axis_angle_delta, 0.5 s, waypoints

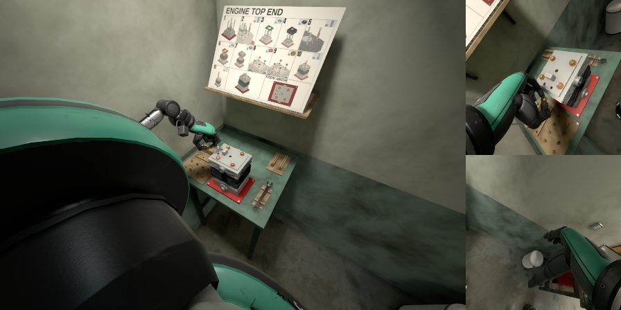R 378 -440 493, 0 0 -100, 100 0 0, 96, tips 15 -12 123, 21 106 124, 4 106 125, -13 107 122, -28 104 102. L 333 446 207, -2 0 -100, -93 37 2, 2, tips 18 -34 106, 19 -58 108, 7 -45 64, -10 -41 58, -22 -41 53. Base. Head 43 45. Camera 64 55 640, 51 48 -71, 68 -73 -1

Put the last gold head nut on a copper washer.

right position: 0.0 0.0 0.0
left position: 0.6 -2.5 1.3; rotation: 0.01 -0.03 -1.00 19.9; gripper: 0.0; thumb: 0.0 -0.3 -0.1; index: 0.1 0.3 -0.2; middle: 0.0 0.1 0.0; ring: 0.0 0.0 0.0; little: 0.1 0.1 0.1
